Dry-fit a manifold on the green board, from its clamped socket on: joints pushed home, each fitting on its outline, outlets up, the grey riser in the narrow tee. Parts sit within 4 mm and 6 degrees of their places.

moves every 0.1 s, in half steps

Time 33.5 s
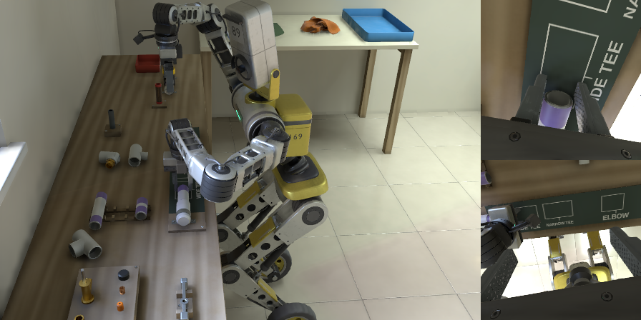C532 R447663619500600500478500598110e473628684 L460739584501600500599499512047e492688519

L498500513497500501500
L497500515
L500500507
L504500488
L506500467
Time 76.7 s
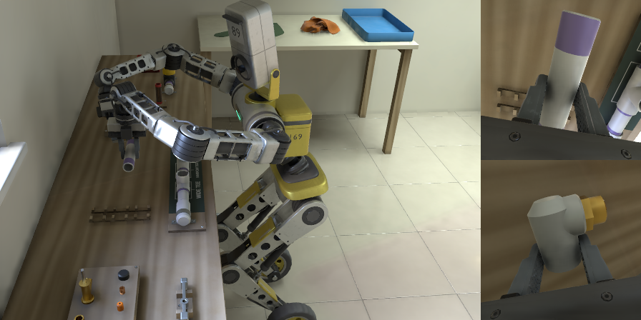C532 R396725638521585452512449415041e437673711 L420713592500600500599500512032e472672542

R524484519470484491500 L548500596
R524484519470484491500 L549500595e483484535
R524482519468484490500 L549500595e483480542
R522482520468484490500 L548500596e481484548
R524484522468484490500 L548500596e481486552
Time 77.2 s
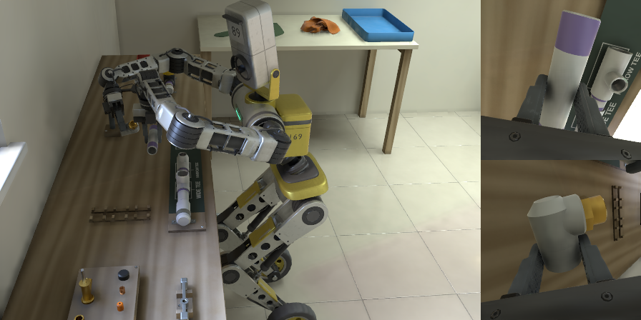C532 R402720643536565433519425437041e439682723 L434713618500600500599500512032e467668553

R525482520468484490500 L547502593e482484558
R525482520468484490500 L547512593
R522482520470484491500 L545524590
R521482522470484491500 L542544583
R521482522471484492500 L536562574
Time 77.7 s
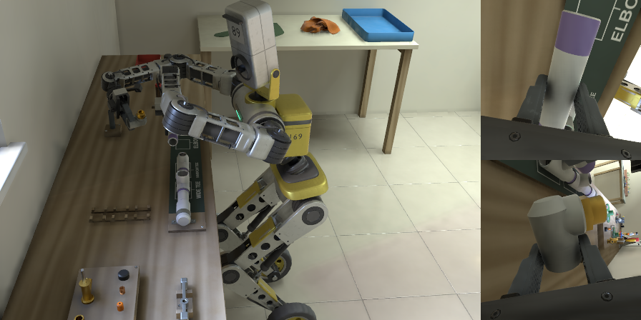C532 R409715649552540424519408465041e441690729 L447720642500600500599500512032e462667570

R517488517477488494500 L533574562
R512492511485492494500 L527576548e485526539
R507494505492496497500 L519564525e491522520
L509546504e494518501
L503524495
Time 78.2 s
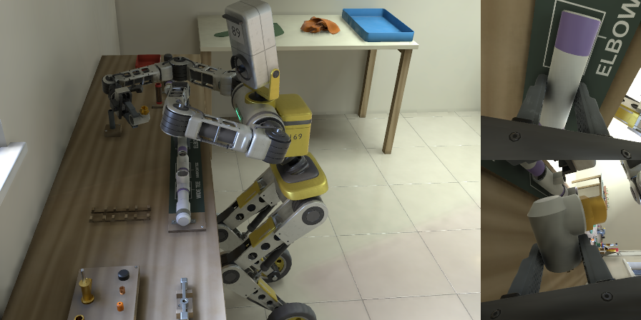C532 R411714651556531423518405476041e442693730 L452737650500600500599500512032e459674579

hold
L500500500
hold
L500500500
L502504494
L502506487500502500500
L502504480
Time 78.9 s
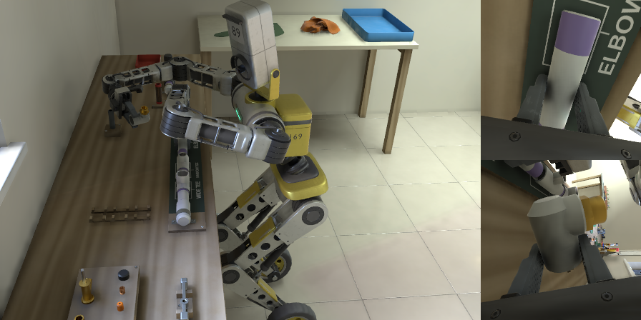C532 R411714651556531423518405475041e442693730 L452738649500600500599500512032e458674577

L504502476
L503500471
L504500466497500501500
L503502468496500499500
L501504471494500498500
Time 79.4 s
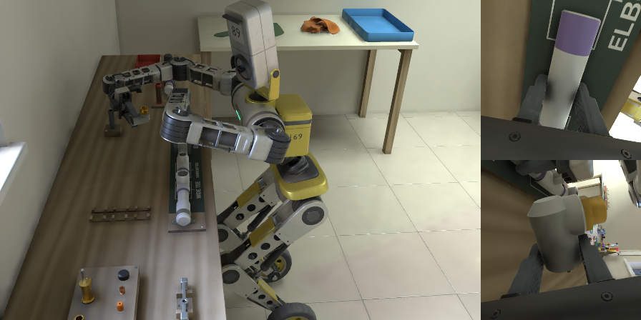C532 R411714651556531423518405475041e442693730 L453739641500600499599500512032e459674570

L501504471491500499500
L501506467488500499500
R499500494 L501506464
L501506467
L501502481494498498500
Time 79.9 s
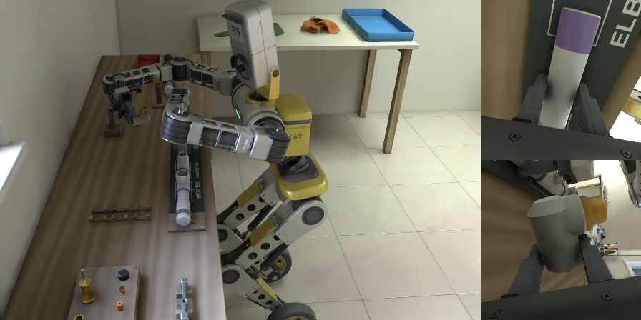C532 R411714652556531423518405476041e442693730 L453739641500600499599500511032e459675569

L499500494497500501500
L501500496
L501500496497500501500
R501500503 L499500497
hold
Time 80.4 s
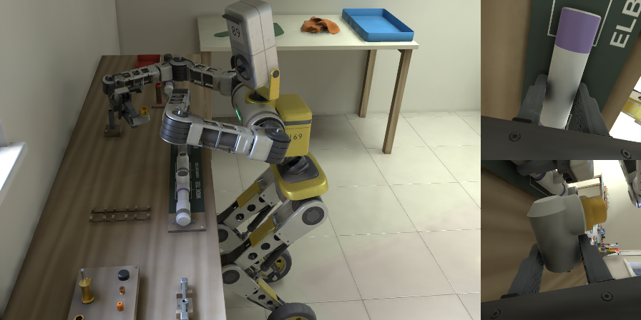C532 R411714651556531423518405475041e442693730 L453739641500600500599500512032e459675570

L499500497498500499516
L498500499500500500500
L499500502502500501500
L501500503
L499500504e501496503
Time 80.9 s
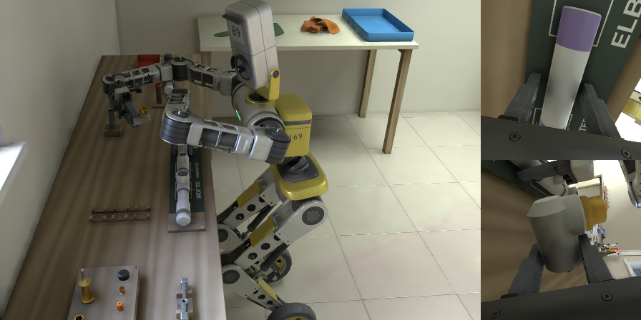C532 R411714651556531423518405475041e442693730 L453739641500600500599500512048e459675569

L497500522e497496522
L496500541e493498541
L496502555e492502553
L494502561e495504557
L493502563e497506561
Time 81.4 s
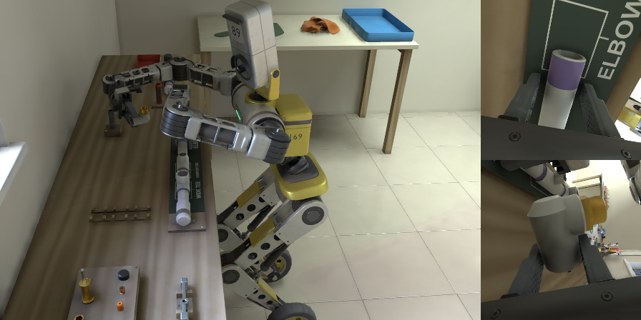C532 R411714651556531423518405475041e442693730 L452739652500600500599500512048e458675581

L491502562e499506558
L494502554e501506552
L495502545e503504541
L497500525
hold
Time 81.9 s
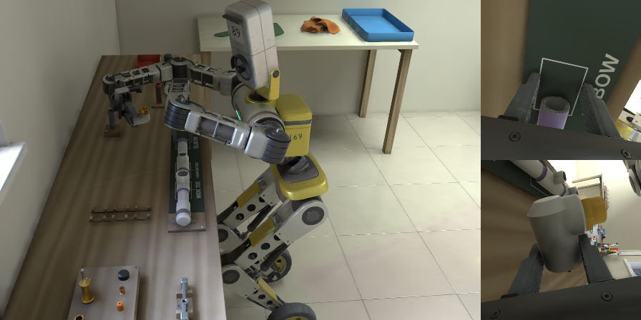C532 R411714651556531423518405475041e442693730 L450739665500600499599500512048e458676594

hold
L500500500503500499468
hold
L500500500500500500500
hold
